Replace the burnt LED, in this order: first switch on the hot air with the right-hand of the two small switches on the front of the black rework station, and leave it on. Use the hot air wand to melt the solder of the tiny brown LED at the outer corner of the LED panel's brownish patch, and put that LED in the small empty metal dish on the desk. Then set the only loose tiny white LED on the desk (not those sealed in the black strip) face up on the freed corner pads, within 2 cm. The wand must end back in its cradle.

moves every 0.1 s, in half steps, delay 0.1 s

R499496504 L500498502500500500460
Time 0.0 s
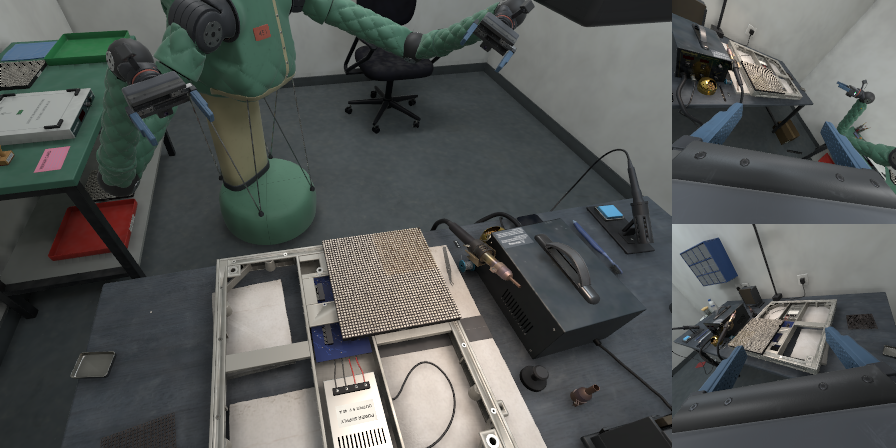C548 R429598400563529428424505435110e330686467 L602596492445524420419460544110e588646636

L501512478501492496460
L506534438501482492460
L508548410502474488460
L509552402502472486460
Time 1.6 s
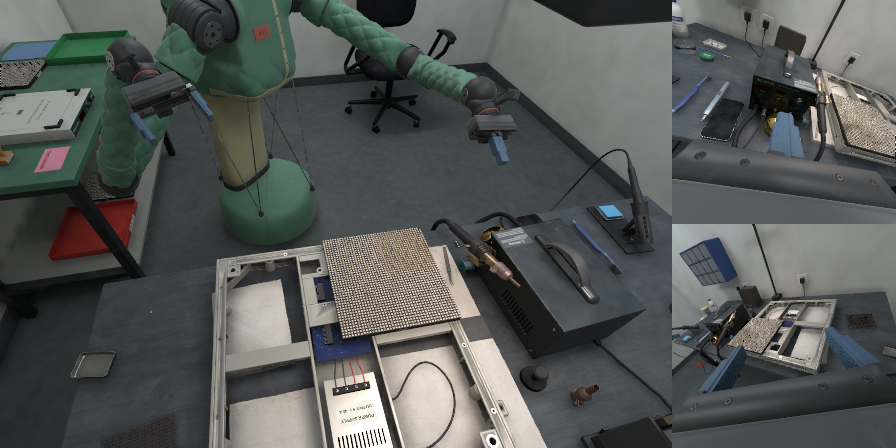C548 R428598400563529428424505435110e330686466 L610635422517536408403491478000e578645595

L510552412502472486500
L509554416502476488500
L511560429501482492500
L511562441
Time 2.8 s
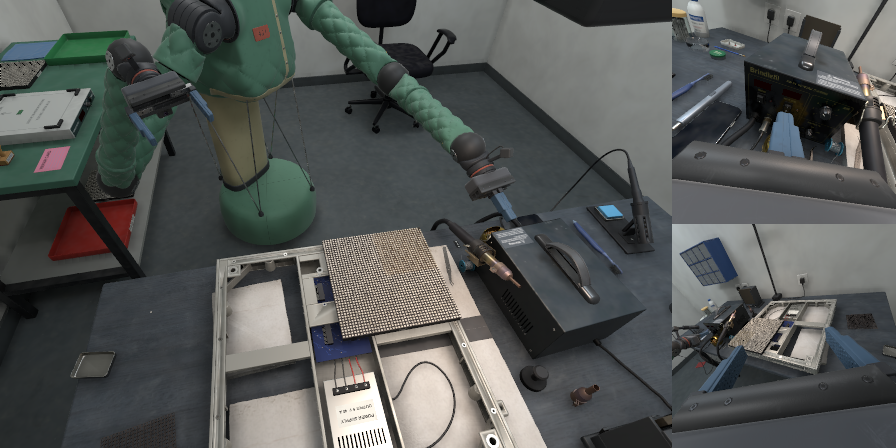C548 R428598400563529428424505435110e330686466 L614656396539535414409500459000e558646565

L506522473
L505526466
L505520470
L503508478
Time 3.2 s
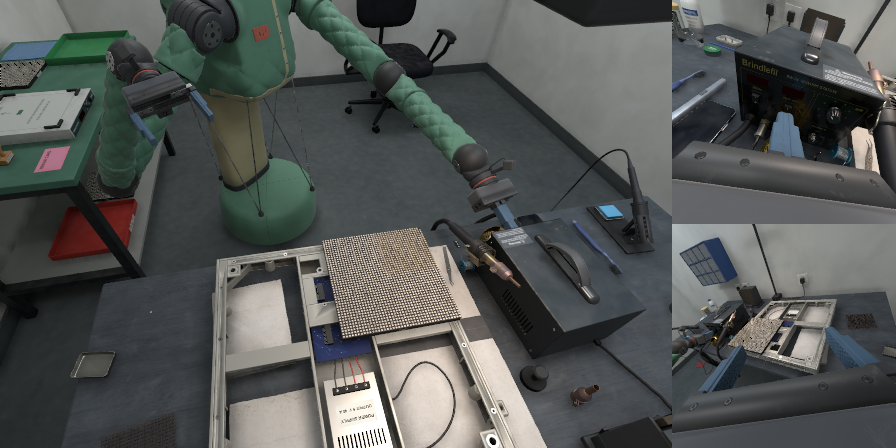C548 R429598400563529428424505435110e330686466 L616661389538535414409500459000e553642558

L502500488
L501494494
L497492495
hold
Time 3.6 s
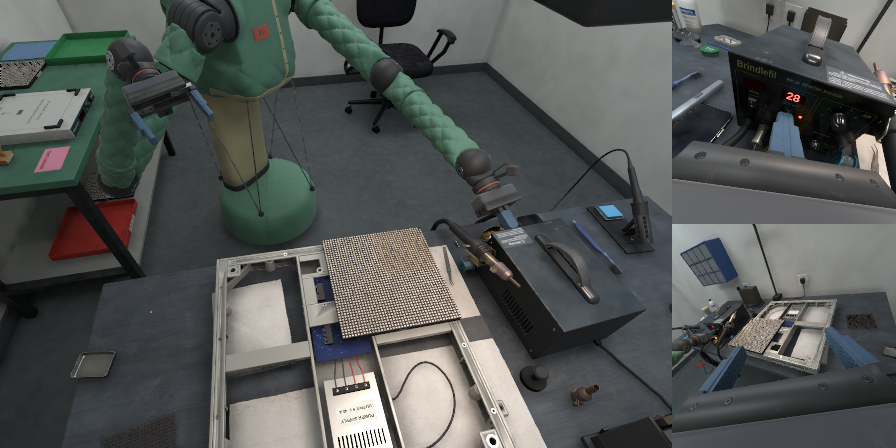C548 R429597401563529428424505435110e330685466 L617662387539534414409500459000e549638552

R502498500 L496498497
R502498502 L496500497
hold
hold
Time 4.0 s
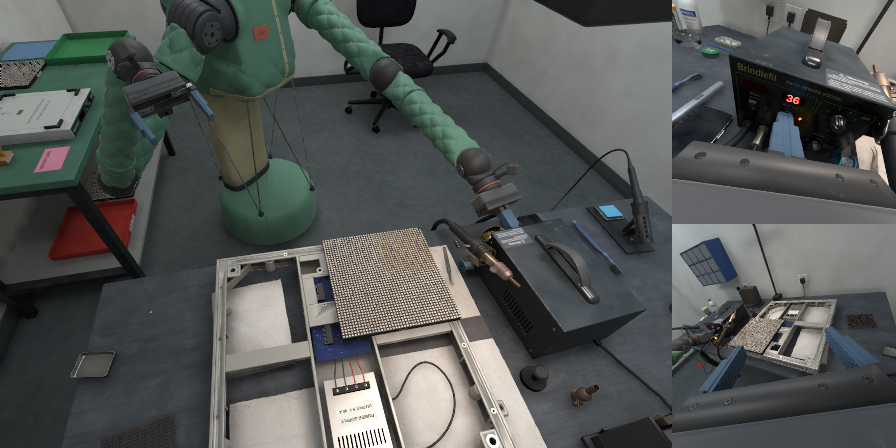C548 R429597401563529428424505435110e330685466 L617661387539534414409500459000e549637551

hold
R500496502 L487478518
L477456541500500500540
L456448548508504503540
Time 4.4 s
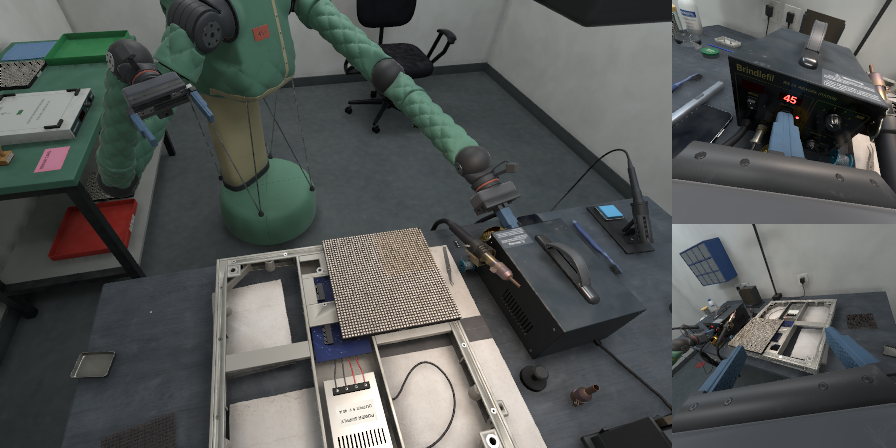C548 R429598400563529428424505435110e330686466 L616659388539534415409500459000e550639553

L424456531517508507540
R495494505 L398468506527510510540
R498498502 L386480492531512511534
L381486485532514513500
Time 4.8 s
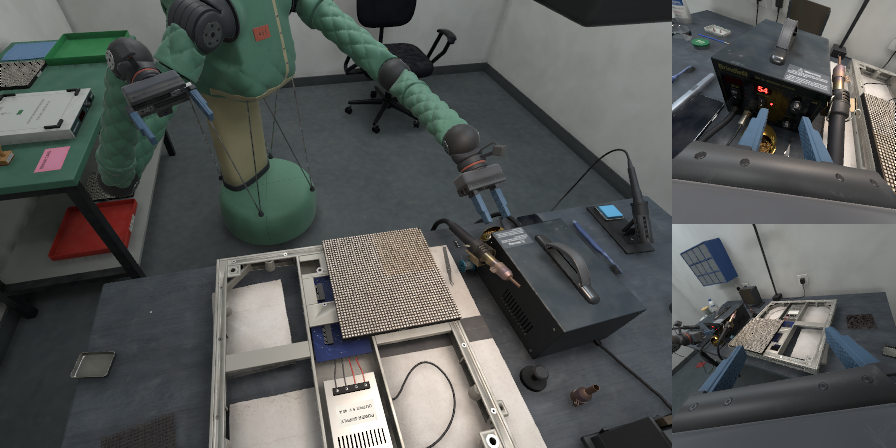C548 R428597401563529428424505435110e330686466 L600652392532548418407501463055e557641561

L385488486532514513500
L418490491523510508500
L462492498
hold
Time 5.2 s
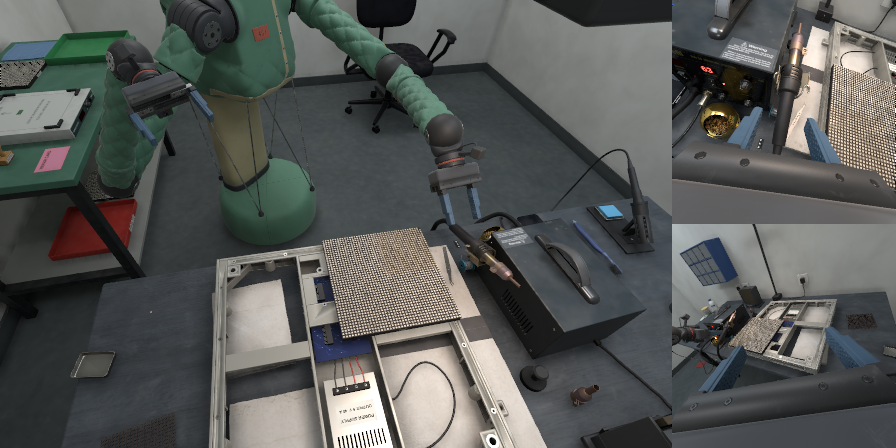C548 R428598400563529428424505435110e330685466 L581651390523564427404501471060e554635555

R501496504 L499496504500500502500
L500498502
L501508492
R498496502 L505522483
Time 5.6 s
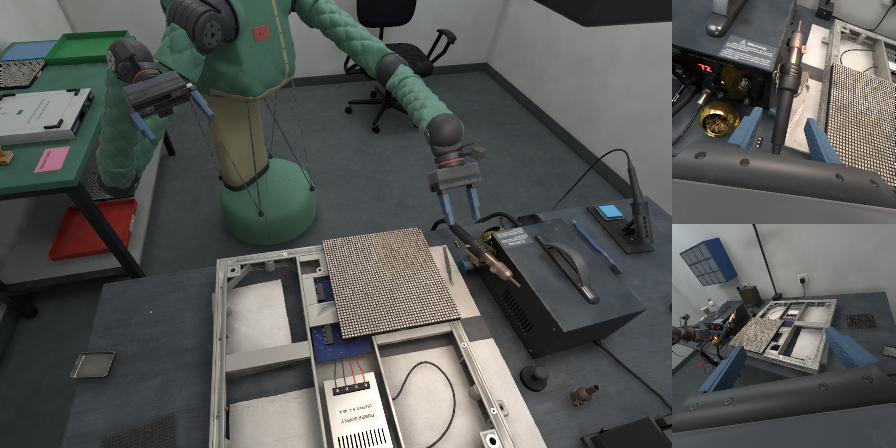C548 R429597400563529428424505435110e330685466 L581651389522564427404500471060e553635555

L503532478
L508536477
L508534477
L505532479
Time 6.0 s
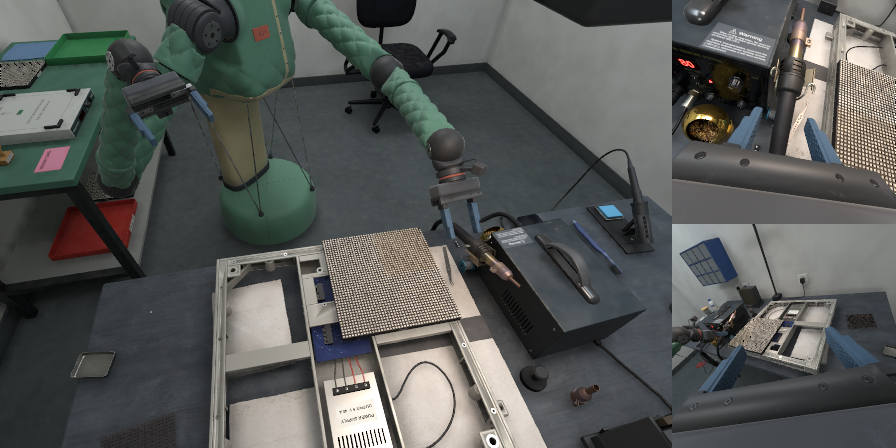C548 R429598400563529428424505435110e330685466 L582659384522564427404500471060e548634550

L502520488
L500506498
hold
L499496504500500500460
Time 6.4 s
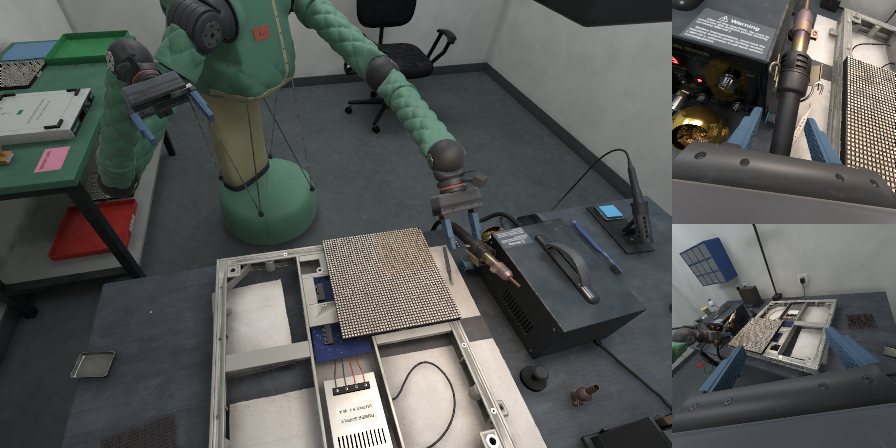C548 R429597400563529428424505435110e330685466 L583663381522564427404500471060e544633546

L499496504500500500460
L497494504500500500460
L497494504500500500466
hold
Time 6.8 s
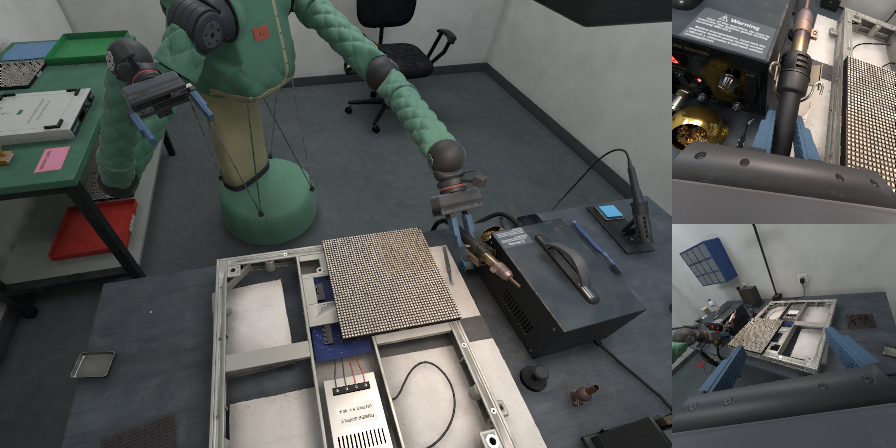C548 R428598400563529428424505435110e330685466 L583663381522564427404500471024e544633545

hold
hold
hold
hold
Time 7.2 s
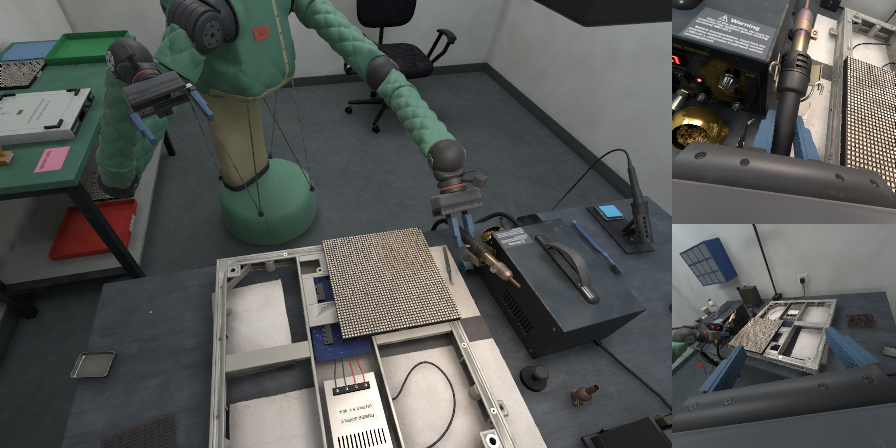C548 R429597400563529428424505435110e330685466 L583663381522564427404500471024e544633545

hold
R540512504502502502460 L500476500
R583530503505506505460 L501456496
R605538502507506507460 L500432498
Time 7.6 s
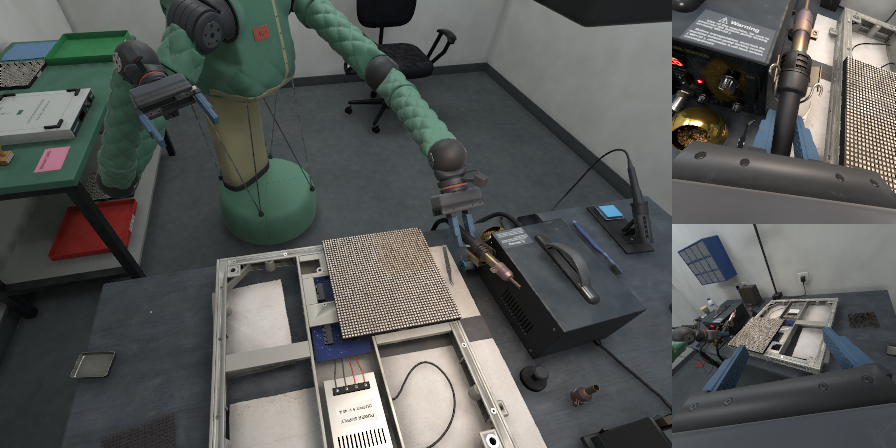C548 R434600400562530428423505436093e330685465 L583661380522565427404500471024e544632545

R603538504509506507460e515450442 L498428514500500500500
R602536506509506507460 L486432548508508501500
R600536508507506507473 L473452581520518503500
R602536506507506507500 L475464595526524504500
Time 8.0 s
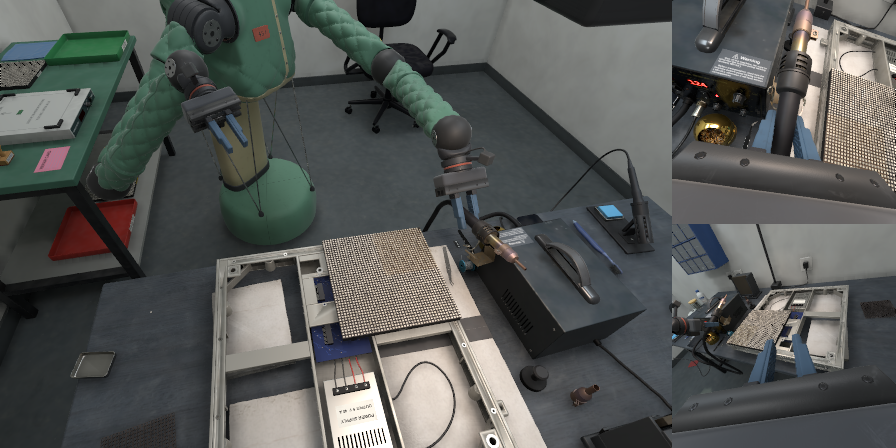C548 R456608400557538427420504440016e334675453 L582648386520568429403501474024e549628548

R601536502509506507500 L479468592528526504500
R599536501509506507500e549432431 L490476577528528500500
R594534505507506507500e538404427 L497480556527528498500
R584530505507504507500e529392430 L501480545523524496500
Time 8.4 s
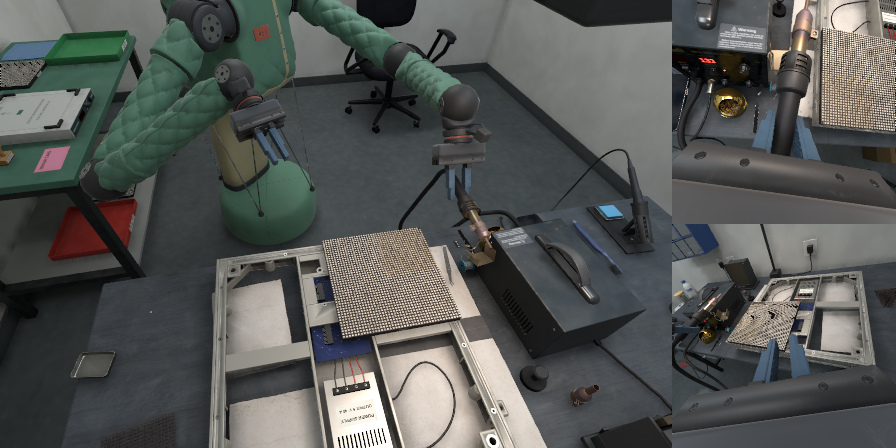C548 R477617401551545426417503445016e343661438 L578643403507580441400503493024e560627558

R568526503507504505500e541428448 L504484539521520495500
R564524502505504505500e568490468 L506484537519518495500
R574526504505504505500e600540481 L506480537521520495500
R587530503507504505500e621564491 L507480544523524496500
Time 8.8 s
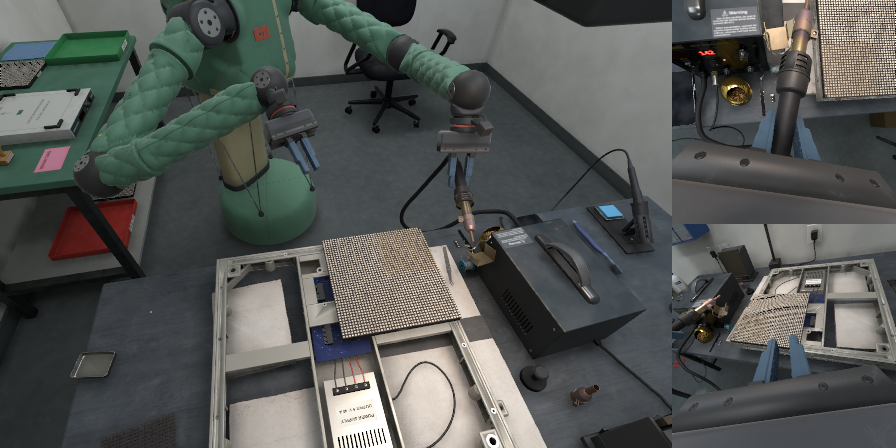C548 R493623401546550426415501448016e352647427 L580641410502588453401507509024e562621559

R594534505507504505500e630566498 L511478548525526494500
R596538505507504507500e624550499 L512478552527526494500
R580534506512510504500e602518494 L510476552527528494500
R554526504518518501500e581496488 L510474552527528494500
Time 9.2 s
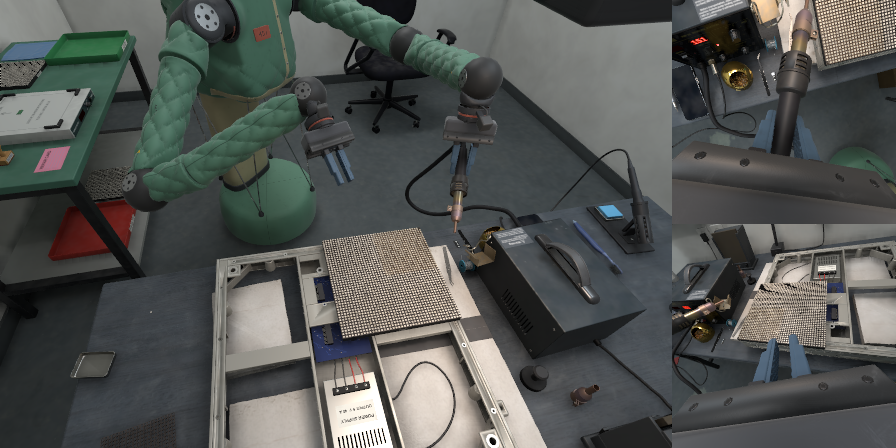C548 R513632401540557428413500451016e378658425 L582637420498596471404507529024e563614559

R534518505522524499500e567482486 L510474554530528492500
R525516506525528498500e557472483 L510474552530528492500
R525514506527528498500e555464482 L509482546527526494500
R523514506527528498500e551464484 L505494533523524494500
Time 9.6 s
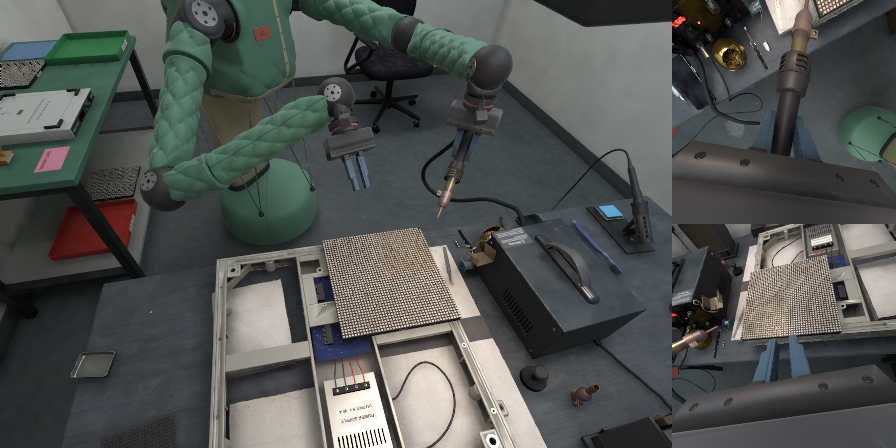C548 R521637401528568432405507469016e392654422 L584633430499600491413503549024e563606558

R523514506527528498500e549468487 L494514511515516496500
R523516506527530498500e549464487 L483526489507508497500
R523516506527528498500e546464489 L482526485502502498500
R523516508526528500500e542462488 L491510494
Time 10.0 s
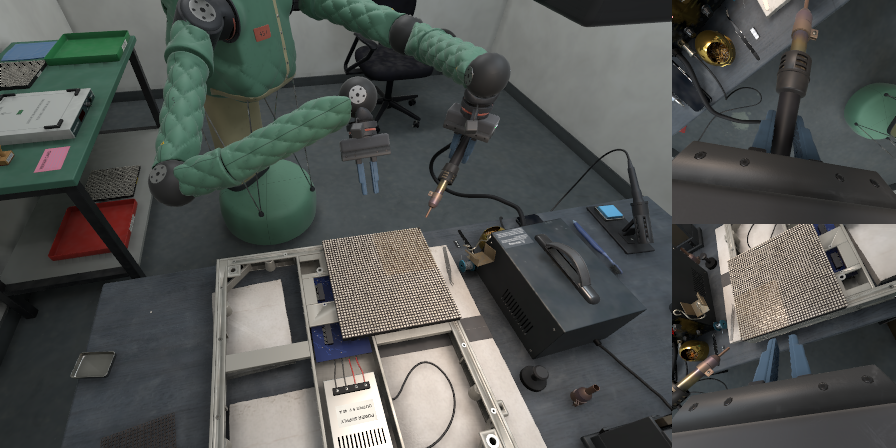C548 R526641402515580442401512491016e401645419 L583638431500600501418500557024e560604555

R525514510527528498500e542464490
R525512510525528498500e540466492
R525514510525528498500e537468494
R523516508527528498500e537470496
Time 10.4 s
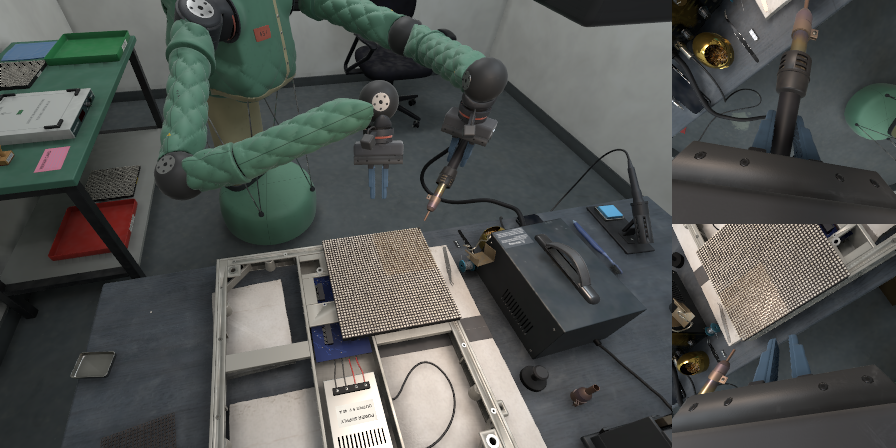C548 R531645403505589455402512514016e409637416 L582638430501600501418500557024e560604554

R525516508527528498500e535466495
R525514508527528498500e535464495
R527512510527528498500e537462496
R525512510525528498500e535466497
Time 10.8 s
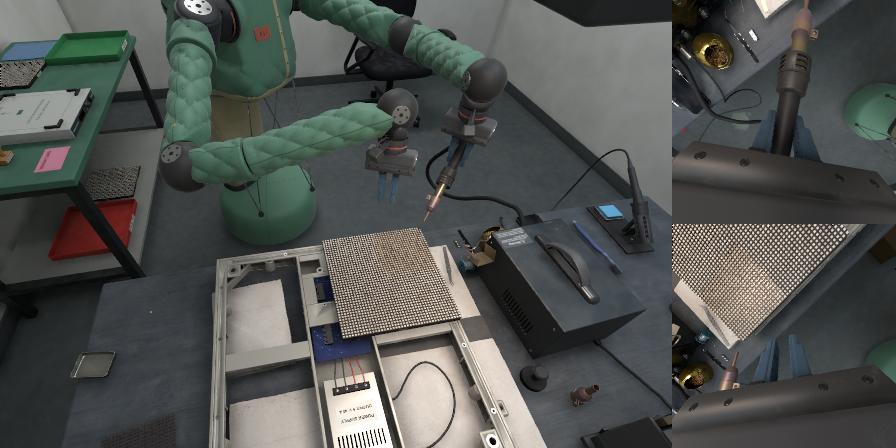C548 R537649404498596473407508536016e415629415 L582639430501600501418500557024e560604554

R527512510525528498500e535470499
R527512510527528498500e534484503
R521508507521522497500e530496505
Re520500503
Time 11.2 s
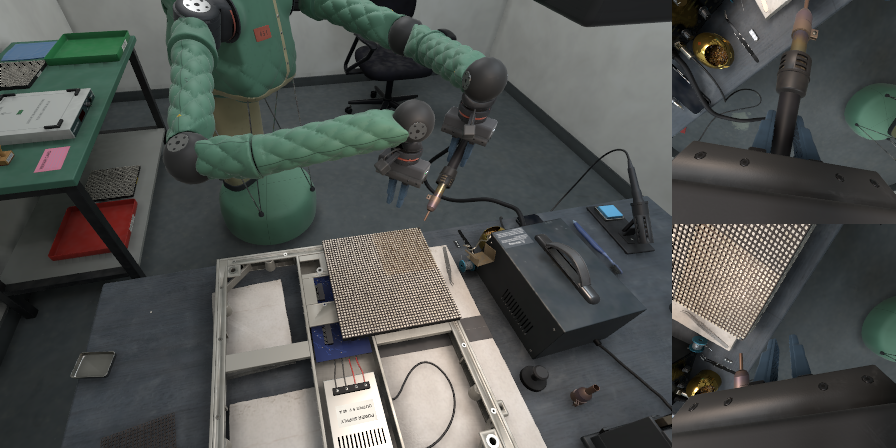C548 R542653406496600492416501555016e420622414 L582638430501600501418500557024e560604554

hold
L497494504
R499496504
hold
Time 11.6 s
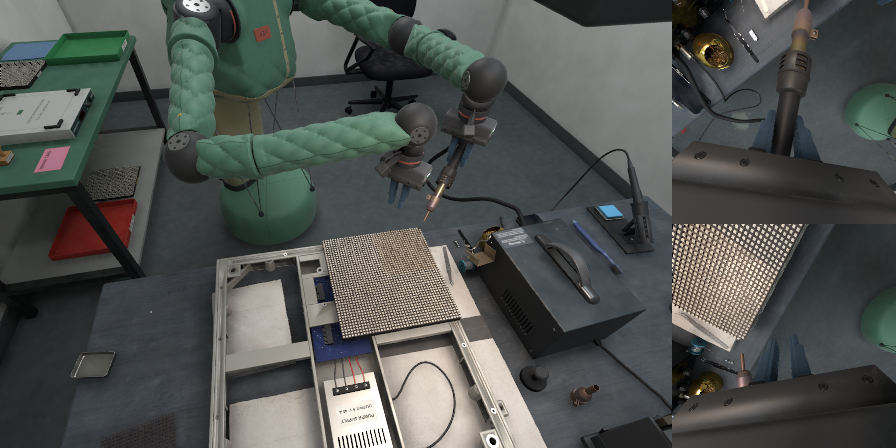C548 R543653406496600494418500557016e420621414 L582638430501600501418500557024e560604554

hold
R499494504
hold
R499494504
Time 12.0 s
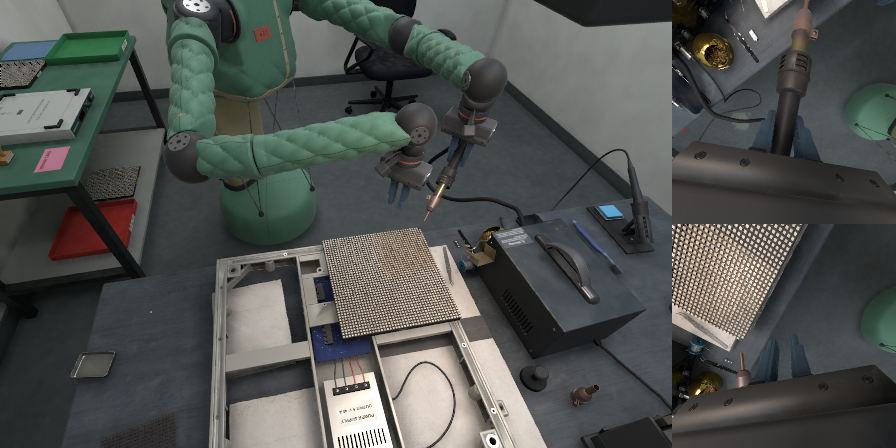C548 R543653406496600494418500557016e420621414 L582639430501600501418500557024e560604554

hold
hold
hold
hold
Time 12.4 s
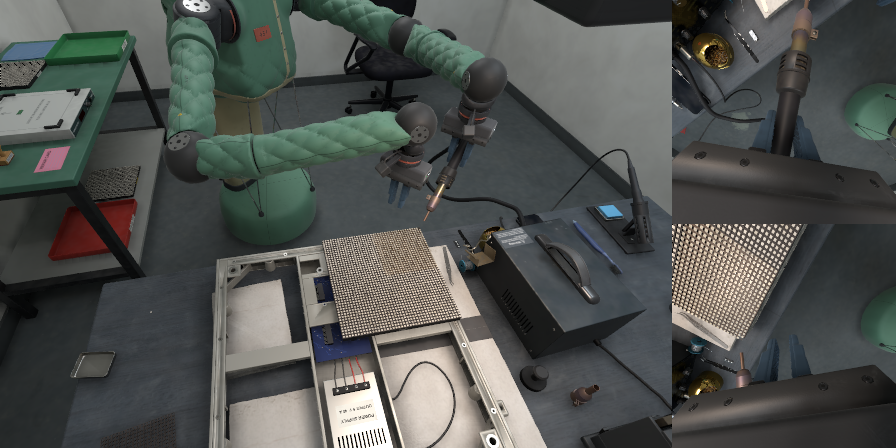C548 R543653407496600494418500557016e420621414 L582639430501600501418500557024e560604554

hold
R531498485507500495500
R562502465511500492500
R576510457516498490500
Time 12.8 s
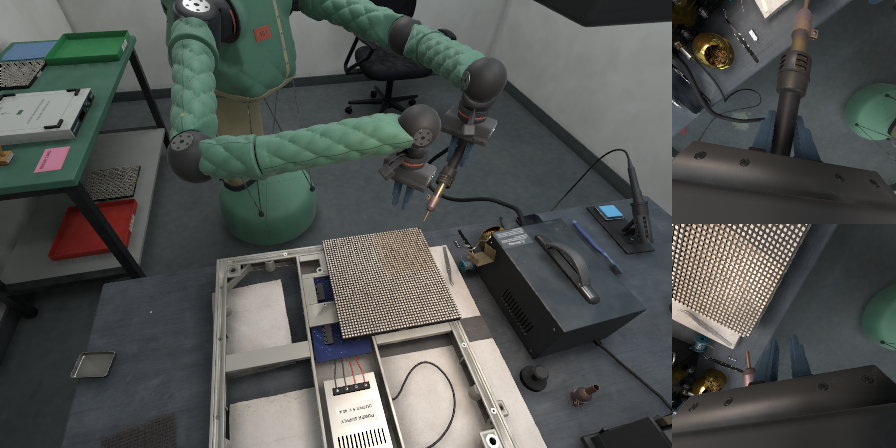C548 R547653404498600497418500557016e422621414 L582638430501600501418500557024e560604554

R569516462514498490500 L499496504
R542526476509498493500
R515532492
R500528500498500498500 L497494504
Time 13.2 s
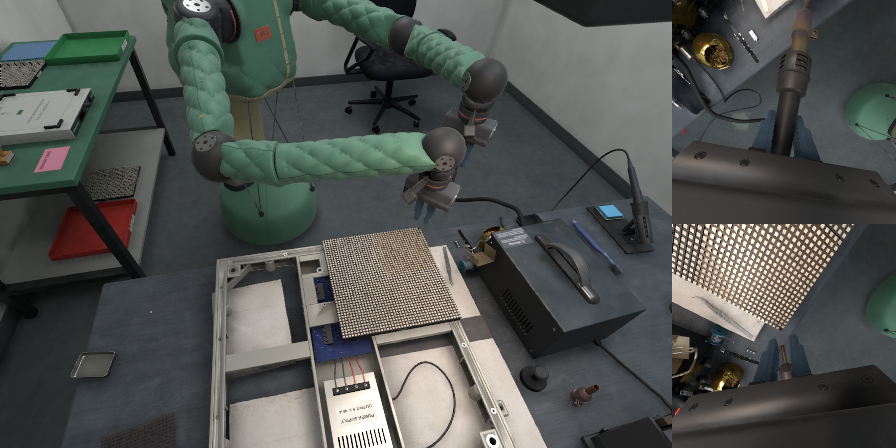C548 R559658397503600506417499556016e433623417 L582639430501600501418500557024e560604554

R499516504
R499506504
hold
R500498502
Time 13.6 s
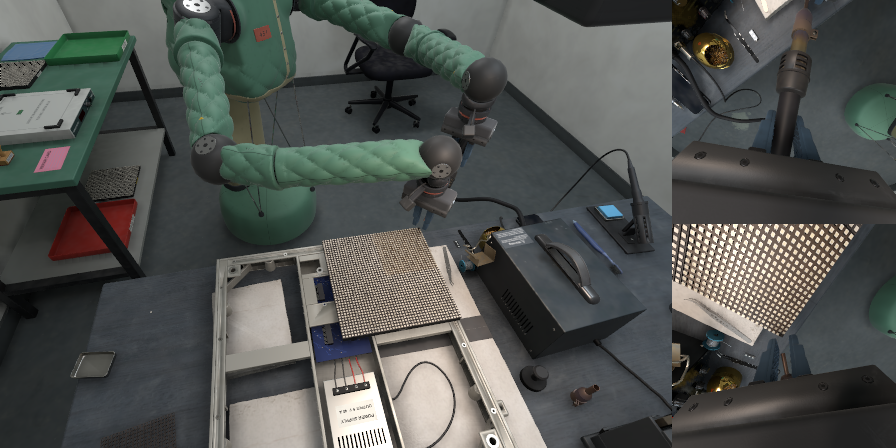C548 R559662397504600505417500556016e433625418 L582639430501600501418500557024e560604554

hold
L497494504
hold
R498494502
